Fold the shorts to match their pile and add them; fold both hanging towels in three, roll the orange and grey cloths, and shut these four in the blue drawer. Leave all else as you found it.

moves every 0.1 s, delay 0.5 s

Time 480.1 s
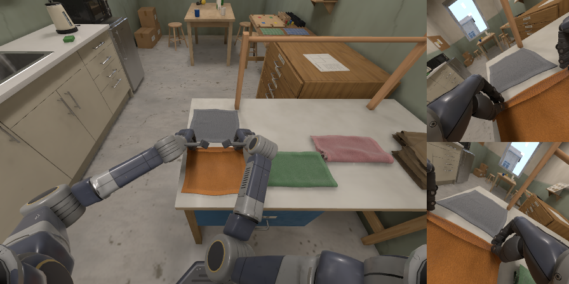C548 R525643371484596523500477597000t516537624i521550626m507551624r487547622l472549610e510618264 L479642370516596523500523403000t515463624i521448626m505448624r488453622l472451609e406604287 E500548

hold
R500500498503500499500 L500500498503500501500
R501500496506500499500 L500500497507500501500
R501500494508500500500 L500500495509500500500e499511488
R501500494510500500500 L500500494510500500500e499512486
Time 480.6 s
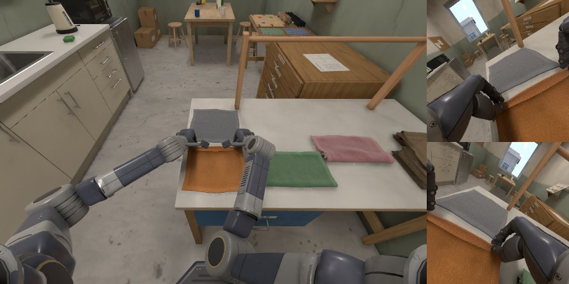C548 R525644373484596524500475597000t516537624i521550626m507551624r487547622l472549610e510618264 L479644372516596524500524403000t515463624i521448626m505448624r488453622l472451609e406604287 E500548

R501501494511500500500 L500501494510500501500
R501501493511500500500 L500501493511500501500
R500502492512500500500 L500501493512500500500
R501502492513500500500 L500502492513500500500
R501503491513500500500 L500504491513500500500
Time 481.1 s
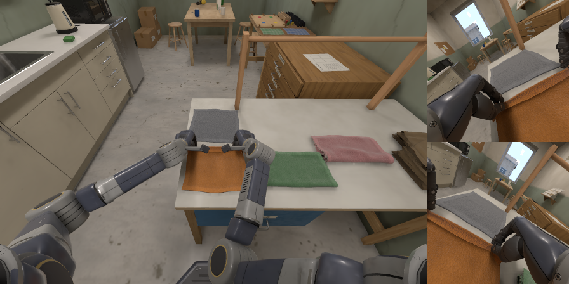C548 R525644372485592535500465594000t516537624i521551626m507551624r487547622l472549610e513623257 L478644371516592535500536407000t516463624i521448626m505448624r488453622l472451609e406609282 E500548

R501506490513500500500 L500505491514499500500e513521468
R501507490513500500500 L499506491514499500500e515520467
R501507490512500500500 L500507490513500501500e517519467
R501505490509500500500 L500505489508500501500
R501502490 L500502490504500501500
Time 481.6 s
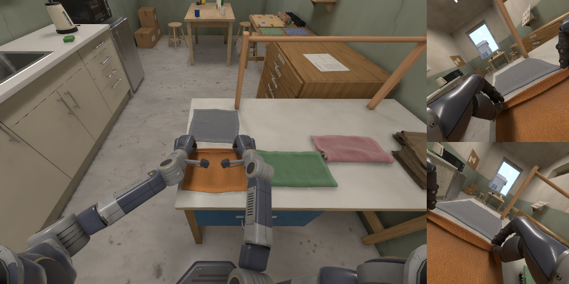C548 R525645369485583553500446584000t516537624i522551626m507551624r487547622l472549610e526631243 L478645369516583553500554416000t516463624i521448626m505448624r488453622l472451609e409620268 E500548

R500501491501500500500e493498491 L500501491502500500500
R500502491e479495491 L499501492
R501502490e472492492 L499501492501500500500
R501501490501500500500e471491493 L500500491
R501499492e478493495 L500500492
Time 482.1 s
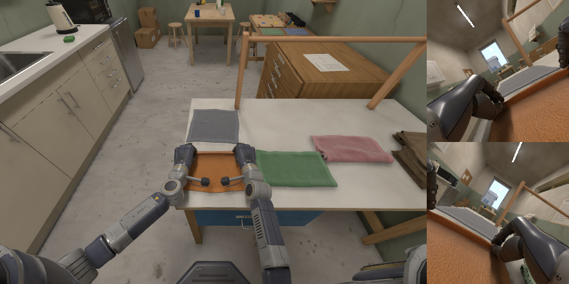C548 R525648365485571569500430572000t516538624i522551626m507551624r487547622l472549610e540634234 L478648365515571568500569428000t516462624i521447626m505448624r488453622l472451609e415628254 E500548

R501499493501500499500e487495496 L499500493
Re494497498
hold
hold
hold
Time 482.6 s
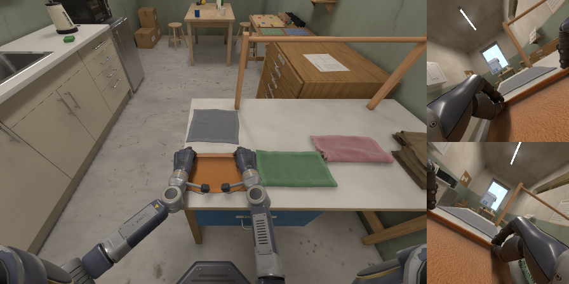C548 R525649360485570570501430571000t516538624i522551626m507551624r487547622l472549610e528631230 L479648360516570570500571429000t516462624i521447626m505448624r488453622l472451609e415628250 E500548

Rt505538479i497476488m498491495r500501500l500501500 Lt505461478i497526487m500509495r500499500l500499500
Rt502523490i499491496m498498498r500507500l500505500 Lt502477490i499511495m499501498r500493500l499494501
Rt500502499i499505499m499508501r500511500l500512500 Lt500498498i500497498m499493500r500485501l500491500
Rt499494501i499512501m499510501r500514500l499516501 Lt499506500i499489500m499491501r500490500l500488500
Rt499492501i499513500m499510501r500509500l500511500 Lt499508501i499490499m499493501r500491500l500490500
R500499499t499491501i499508499r500505500 Lt499508501i499492499m500495500l500493500
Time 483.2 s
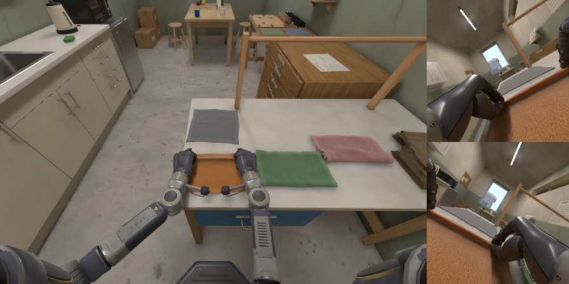C548 R525649359485570570500429571000t516538624i522551626m506551624r487547622l472549610e527630229 L478649359516570570500570429000t516462624i521447626m505448624r488453622l472451609e414628250 E500548

Rt500497500i500501499m500502500 Lt500503500i500499499m500499500
Ri500498499m500499500
Lt500498500i500499500m499500500r500502500l500502500
Lt500493499i500501500m500501500r500503500l500503500
Ri500499500 Lt501487497i500503499m500502499
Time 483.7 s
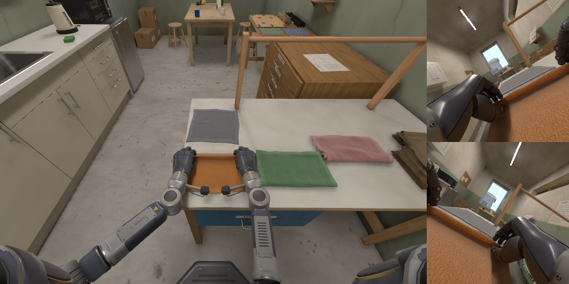C548 R525649360485570570500429571017t515532625i521564626m504563626r487562622l472564610e527630229 L478649359515570570500570429016t515468624i521436625m504438625r487439622l472437610e414628250 E500548

Lt501485495i500506498m501503498
Lt501490497i500505499m500503499r500501500l500501500
Lt500498500i500501500m500501500r500501500l500501500
Lt500500501
R500499496500500501500e495498499 L501499496t500501500i500499500r500502500l500501500
R500499493e489495497 L501499493t500502501l500502500
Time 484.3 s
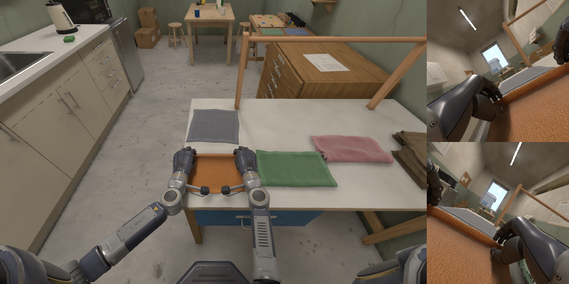C548 R525649360485570570500429571016t515531624i521562625m504562626r487562622l472565609e526630229 L478649359515570570500570429004t516458622i521439624m504439624r487440622l472438609e414628250 E500548

R500498492e486493497 L500498492t500503501m500501500
R500497492499500500500 L500497491499501500500t500503501
R500497492497499500500 L501496491497501500500t500503501i500499501
R500496492496500500500e473486503 L500495492496500500500
R500494492495500500500e468483506 L501494493495500500500
R500493493494500501500e469481509 L500493493495500501500r500501500
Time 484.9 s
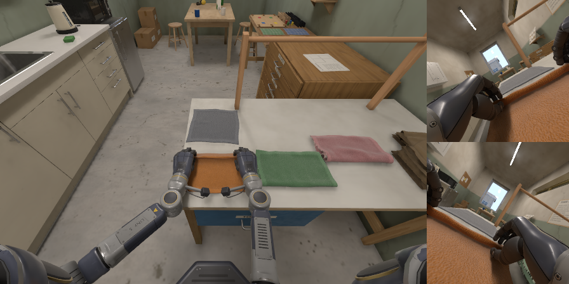C548 R524648358484570570501430571015t515531624i521562625m504562626r487562622l472565609e523628228 L478648357515570570500571429006t516460623i521439624m504440625r487443622l472441609e413627249 E500548

R501492494495500501500e474482509 L500492494495500501500t500505500i500501500m500498500r500495500l500494500
R501492494495500500500e479485508 L501492495495500500500
R501495496e488492505 L501494496
Re496497503 L501497498499500500500
L501499499
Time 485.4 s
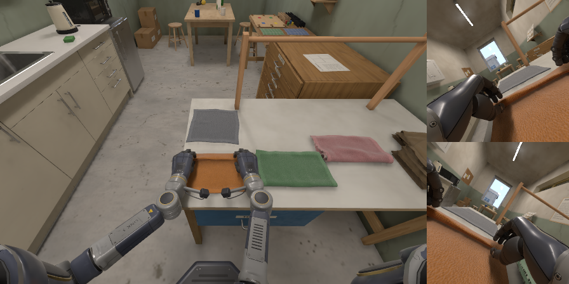C548 R524646354484575564501435576015t515531624i521562625m504562626r487562622l472565609e508620229 L478646353516575564500565424009t515463624i521437625m504440625r487443622l472441609e410625250 E500548

hold
hold
hold
hold
R500497496497500500500t500495500i500505500m500505500r500506500l500505500 L501497497497500500500t500506500i500494500m500494500r500494500l500495500
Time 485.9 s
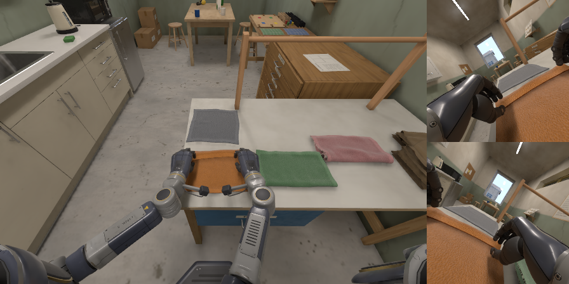C548 R524644352484578560501439579015t515531624i521562625m504562626r487562622l472565609e503616232 L479644352516578560500561421014t515468624i521438625m504438625r487438622l472435609e408624251 E500548

R500496493493500500500t500489500i500511500m500512500r500511500l500510500 L501496493493500500500t500512500i500488500m500488500r500490500l500489500
R501496491491500500500i500511500m500511500r500511500l500510500 L500496491491500500500r500490500
R501497489490500500500 L500497490490500500500r500493500
R501497488489500500500 L501497489489500500500i500498500
R501497487488500500500 L502497488488500500500
R501498487487500500500 L501498488487500500500
R501499486486500500500 L501499487486500501500
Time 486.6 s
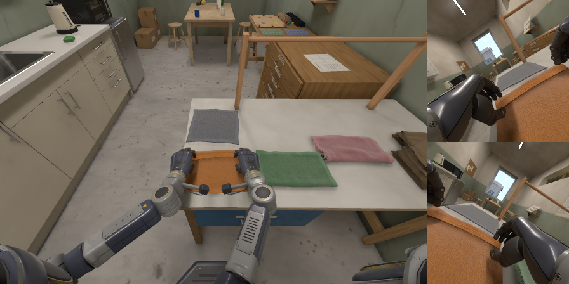C548 R524643350484583553500446584033t515523624i521571625m504571626r487571622l472573610e497611235 L479643349516583554500554416033t515477624i521429625m504429625r487429622l472426609e406622253 E500548

R501500485486500500500 L501500485486500501500
R501501483487500500500 L501501483487500500500
R501503484487500500500 L501502484487500500500
R501504486487500500500e493481515 L501504485487500500500
R501506490489500500500e495484515 L501506490489500500500
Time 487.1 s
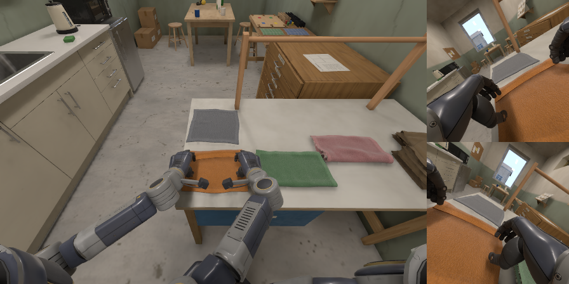C548 R524643342484593533501467594038t515520624i521573625m504573626r487574622l472575610e487598242 L479643342516593533500533406038t515480624i521427625m504426625r487426622l472424609e405620260 E500548

R500508494491499500500 L501508494491500500500
R500512496494499500500 L501512497494500500500
R501514498497500500500 L500514498
R501510498 L500510498
hold
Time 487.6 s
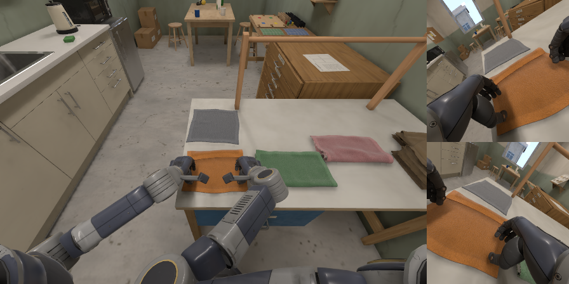C548 R525645334484598510501490599038t515520624i521573625m504573626r487574622l472575610e483588249 L479645334516598510500510401038t515480624i521427625m504426625r487426622l472424609e405619264 E500548

hold
hold
R501501500 L501500499
R500502500 L502502499
L502504499
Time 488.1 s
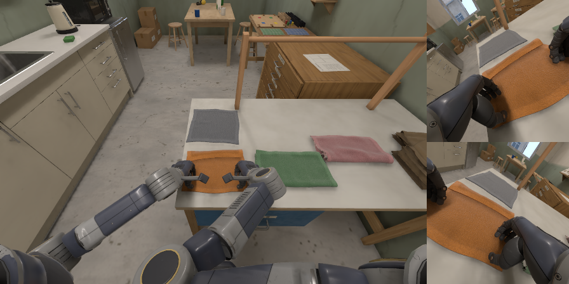C548 R525650333484599504500496600038t515520624i521573625m504573626r487574622l472575610e483588250 L479650333516599505500505400038t515480624i521427625m504426625r487426622l472424609e405619263 E500548

R500501499 L502504499
R501502499 L501504500t500500501
R501502499 L501504500m500500501
R500502499
R500503500 Lt500501501
hold
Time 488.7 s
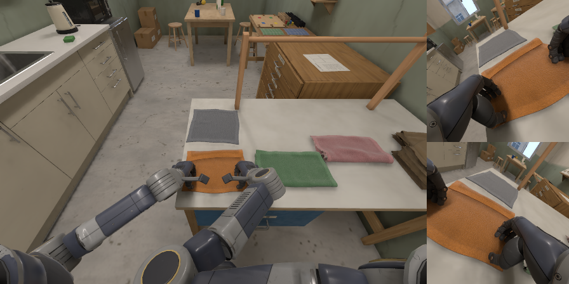C548 R524651333484599504500496600038t515520624i521573625m504573626r487574622l472575610e483589250 L479651333516599505500505400038t515479624i521427625m504426625r487426622l472424609e406620262 E500548

hold
Lt500501500
L501505499500500501500
Rt500499501
hold
Rt500505500i500496500m500495500r500495500l500496500 L501504500t500496500i500505500m500506500r500506500l500505500
R500503499t500506500
Ri500496500m500495500r500495500l500496500 Lt500495500i500505500r500506500
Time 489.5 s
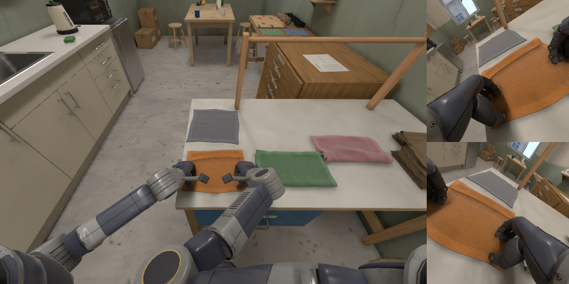C548 R524651334485599504500496600038t515521624i521573625m504573625r487574622l472575610e484589251 L479651334516599505500505400037t515479625i521427625m504427626r487426622l472424609e406620263 E500548

Rt500506500i500496500m500495500r500495500l500495500 Lt500495500i500505500m500506500r500506500l500505500
Rt500506500i500496500m500495500r500495500l500495500 Lt500495500i500505500m500505500r500506500l500505500
Rt500506500i500496500m500495500r500495500l500495500 Lt500495500i500505500m500505500r500506500l500505500
Rt500506499i500495500m500495500r500495500l500494500 Lt500494500i500505500m500505500r500506499l500506500
Rt499506499i500495500m500495500r500495500l500494500 Lt500494500i500505500m500505500r500506499l500506500
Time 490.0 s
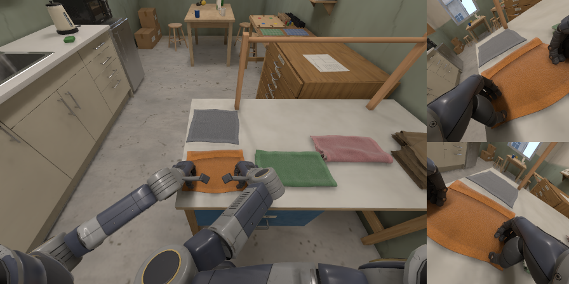C548 R524651334484599504500496600030t515524625i521569625m504569625r487569622l472571610e483589251 L479651334516599504499505400030t515477624i521432625m504432625r487432622l472429609e406620264 E500548

Rt499506499i500495500m500495500r500495500l500494500 Lt500494500i500505500m500505500r500506500l500506500
Ri500495500m500495500r500495500l501494500 Lt500493500i500505500m500505500r500505500l500506500
R501503499t500504500i500495500m500495500r500495500l501494500 Lt500493499i500505500m500505500r500505500l500506500
Rt500504500i500495500m500495500r500495500l500494500 Lt499492499i500505500m500505500r500506500l500506500
Ri500495500m500495500r500495500l500494500 Lt499492499i500506500m500505500r500505500l501506500
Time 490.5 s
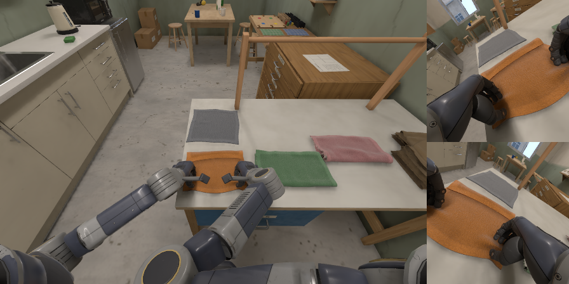C548 R524651334484599504500496600016t516530624i521562625m504561625r487561622l472562610e483589251 L479651334516599504499505400018t515473625i521440625m504440625r487441621l472438609e406620263 E500548

R501504499t499505500i500495500m500495500r500495500l500494500 L500503499i500506500m500505500r500505500l501506500
Rt499505500i500495500m500495500r500495500l500495499 L500504499t499499500i500507499m500505500r500505500l500505500
R501503498t499506500i500494500m501500500r500495500 Li500507498m500506500
Rt499501500i500494499m500501500r500495500 Lt499495499i500504499m500501499
Rt500511497i500494498m500496499 Lt501478493i498511496m501505497
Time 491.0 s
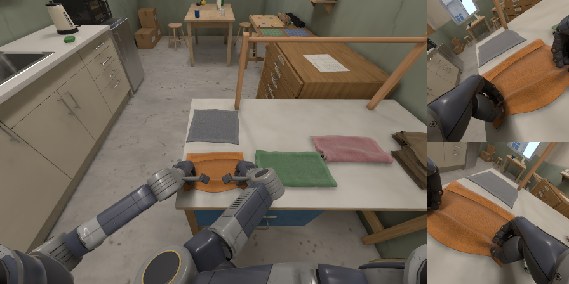C548 R524651334484599505500495600006t516534624i521556626m504555625r487555622l472554610e483589251 L479651334516599505499505400007t516467625i521445626m504446625r487448622l472446610e406620263 E500548

Rt502528489i499485494m500491497 Lt504462483i497519491m501509494
Rt505542478i498477489m501487494 Lt506453473i497526486m501512493
R501505499t506545473i497474487m501486493 Lt506455474
Rt505544473
R501504498i497473486 Lm501513493
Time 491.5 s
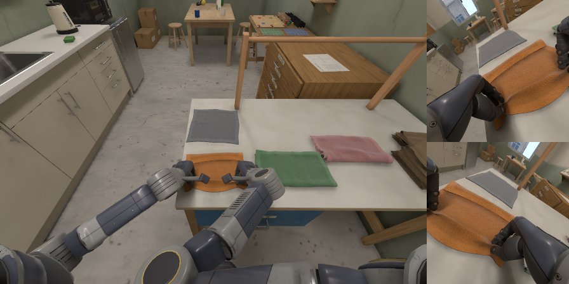C548 R524651334484599505500495600003t516535625i521552626m504554625r487548622l472549609e483589251 L479651334516599505499505400003t516467625i521449626m504449625r487453622l472451610e406620263 E500548

hold
Rt506544473i497471485m504487494
hold
R501505498
Rt506545473
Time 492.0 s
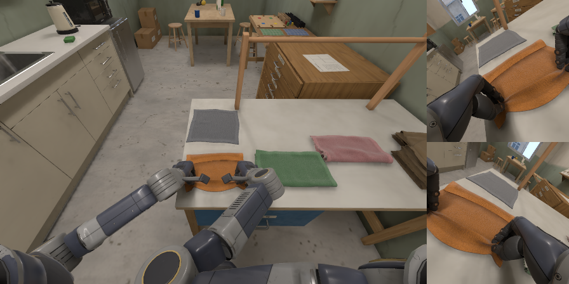C548 R524651334484599505500495600000t515539625i521553626m502550625r487547622l472549609e484589251 L479651334516599505499505400000t516463624i521448626m505449625r487453622l472451610e406620263 E500548

R501504498
hold
hold
R501505498
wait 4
Re502506498
Re505514493
R502504498e508519490
R502502498e508518490 L501503499
R502495497e504508495 L501495498
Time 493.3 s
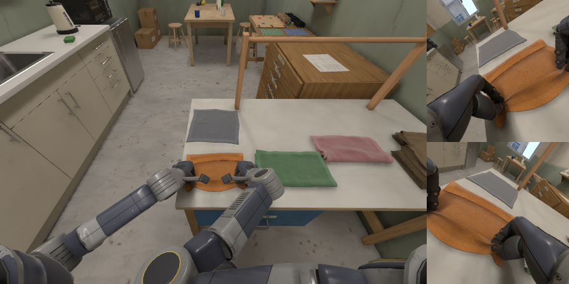C548 R524651334485599505500495600000t516539625i522553627m502550625r487547622l472549609e484589251 L479651334516599505500505400000t516463624i521448626m506449625r487453622l472451610e406620263 E500548

R503486496 L500486497499500500500
R503478496 L500479497499500500500
R502473494 L499473496
R502470493 L499470494
R502469492 L500469492
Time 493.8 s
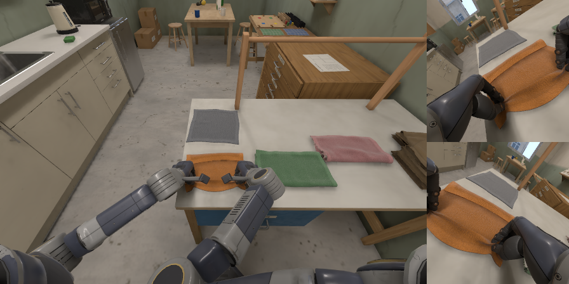C548 R524649333485599504500496600000t515540624i522553627m502550625r487547622l472549609e486596246 L479649333516599504500504400000t516463624i521448626m507449625r487453622l472451610e406619263 E500548

R502468491 L500468491e499491517
R501467490e493481501 L500466490e499489520
R501466488 L501466488e501489521
R501466487 L501466487e503488522
R501467487 L501466487501500500500e504486522
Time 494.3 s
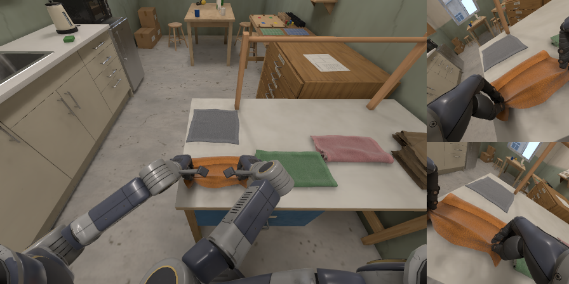C548 R525636330484599505500495600000t515540624i522553627m502550625r487547622l472549609e483590246 L479636331516599504500504400000t516463624i521448626m507449625r487453622l472451610e406617268 E500548

R501467487 L501467487
R501468487501500500500 L501469487501500501500e511489523
R501470488 L501470488e517494522
R501473488e499495500 L501472488e515491521
R501475489e501503503 L501475489500500500500e505480522
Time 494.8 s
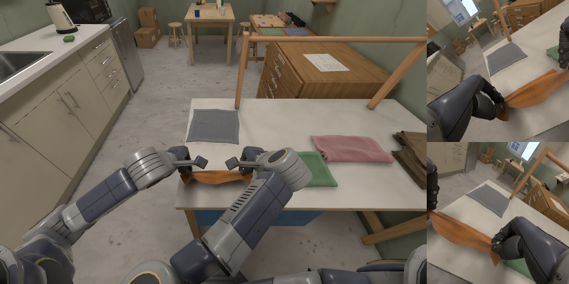C548 R525617324484599505500495600000t515540624i522553627m502550625r487547622l472549609e480580245 L479618325516599504500505400000t516463624i521448626m507449625r487453622l472451610e407611280 E500548

R501479490501500501500e500500503 L501481491e494473519
R501483491 L501490494e494481511
R501490494
L501499499
hold
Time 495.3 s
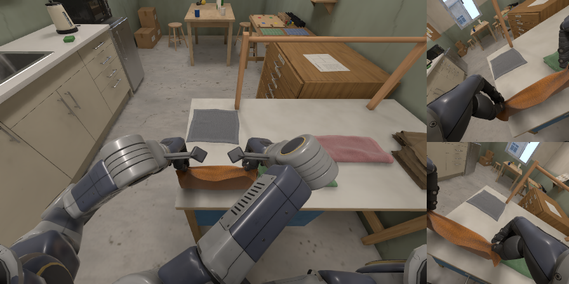C548 R525602318485599506501494600000t515540624i522553627m502550625r487547622l472549609e479576244 L479602319515599506500506400000t516463624i521448626m507449625r487453622l472451610e412604292 E500548

R501500500
L501500499501500500500
hold
hold
hold
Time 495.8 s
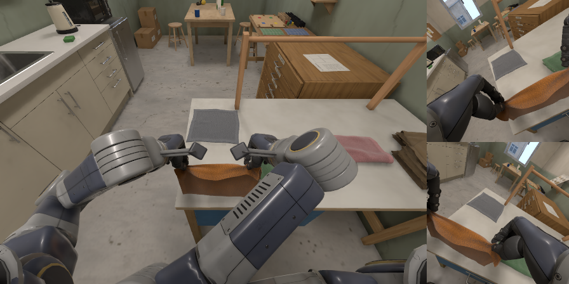C548 R525597316484598506501494600000t515540624i522553627m502550625r487547622l472549609e479574244 L479599317515599505500505400000t516463624i521448626m507449625r487453622l472451610e411599295 E500548

hold
hold
hold
hold
hold
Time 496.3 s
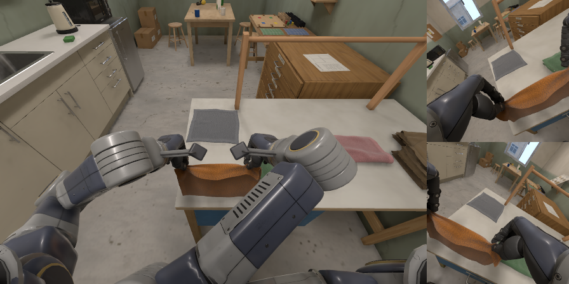C548 R525597316484598506501494600000t515540624i522553627m502550625r487547622l472549609e479574244 L479599317516599506500506400000t516463624i521448626m507449625r487453622l472451610e411599294 E500548

R501504504 L500501502e495498498
R500509509500499499500 L500503506501500500500e491496496
R500512513 L500506509e487493495
R501513515501500500500 L501508511501500500500e484491494
R501514516502500500500 L501511514e484492492
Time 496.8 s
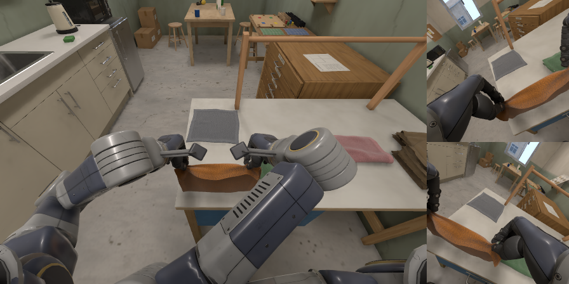C548 R525597316484598506501494600000t515540624i522553627m502550625r487547622l472549609e479574244 L479599317516599506500506400000t516463624i521448626m507449625r487453622l472451610e411599294 E500548

R501516517 L501514517502500500500e488499490
R502517518 L500517519e492506489
R502517519502500500500 L501518520e495509489
R501517520 L501519521502500500500
R501519520503500500500 L501519520503500500500e501515488
